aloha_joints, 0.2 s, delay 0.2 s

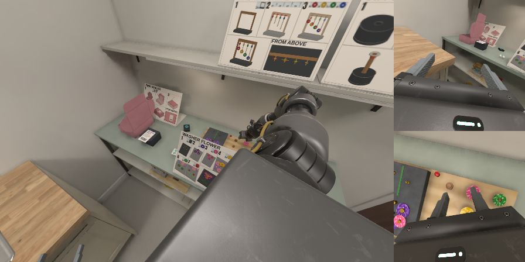R joints 28 84 -95 75 -3 -13 -46, 287 -788 88, 33 -37 -87, -75 -67 0, 51. L joints 15 51 -75 93 38 13 -136, 489 256 162, 81 -58 -7, -58 -81 -5, 110. Torso joints 945. Base. Head -48 45. Camera 105 -61 824, 47 -53 -71, -74 -67 0
[0.258, 0.889, -1.307, 1.624, 0.656, 0.235, -2.367, 1.00, 0.491, 1.465, -1.654, 1.310, -0.046, -0.222, -0.796, 0.46, 0.945, 0.000, 0.000, 0.000, -0.837, 0.785]

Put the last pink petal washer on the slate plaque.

[0.257, 0.889, -1.307, 1.623, 0.657, 0.236, -2.366, 1.00, 0.403, 1.396, -1.688, 1.145, 0.052, -0.142, -0.731, 0.46, 0.945, 0.000, 0.000, 0.000, -0.837, 0.785]
